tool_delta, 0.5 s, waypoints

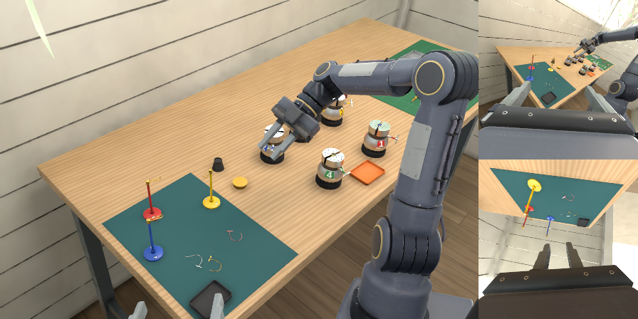R 84 656 838, -66 60 -46, 70 25 -67, 31. L -77 596 375, 9 28 96, 97 -23 -2, 110. Camera 880, 1 63 77, 100 -2 0

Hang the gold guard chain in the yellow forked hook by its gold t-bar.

R483523600478516440500 L500500500500500500500
